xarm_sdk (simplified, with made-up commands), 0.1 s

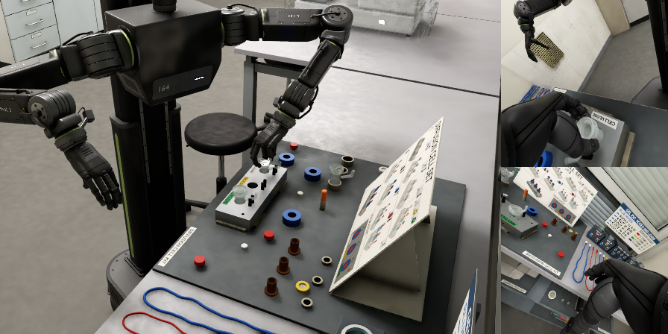R 362 -371 980, 0 0 -100, 97 26 0, 81, tips 13 -10 103, 18 89 104, 3 90 105, -11 90 102, -24 88 86. L 356 103 878, 0 0 -100, 8 100 0, 31, tips 13 -17 104, 20 -59 105, 5 -61 105, -8 -36 47, -18 -35 43. Base. Camera 1211 -694 1602, -63 55 -54, 65 76 3
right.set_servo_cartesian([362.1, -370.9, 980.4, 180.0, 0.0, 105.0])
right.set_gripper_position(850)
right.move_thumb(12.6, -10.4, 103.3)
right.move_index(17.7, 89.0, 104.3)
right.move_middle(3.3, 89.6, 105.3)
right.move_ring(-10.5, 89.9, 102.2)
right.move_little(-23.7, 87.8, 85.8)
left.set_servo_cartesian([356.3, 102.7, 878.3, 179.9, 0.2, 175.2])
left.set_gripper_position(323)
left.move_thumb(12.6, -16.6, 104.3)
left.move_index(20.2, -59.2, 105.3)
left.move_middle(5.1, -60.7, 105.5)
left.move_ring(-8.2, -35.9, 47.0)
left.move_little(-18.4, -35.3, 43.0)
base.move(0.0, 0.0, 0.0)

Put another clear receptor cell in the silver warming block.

right.set_servo_cartesian([362.3, -370.9, 980.4, 180.0, 0.0, 105.0])
right.move_thumb(12.5, -10.3, 103.3)
left.set_servo_cartesian([356.3, 102.7, 877.5, 180.0, 0.1, 175.2])
left.set_gripper_position(182)
left.move_thumb(12.6, -15.6, 104.3)
left.move_index(20.2, -60.2, 105.3)
left.move_middle(4.1, -60.7, 105.5)
left.move_ring(-8.2, -36.1, 46.9)
left.move_little(-18.0, -34.6, 43.0)
base.move(0.1, 0.0, 0.0)
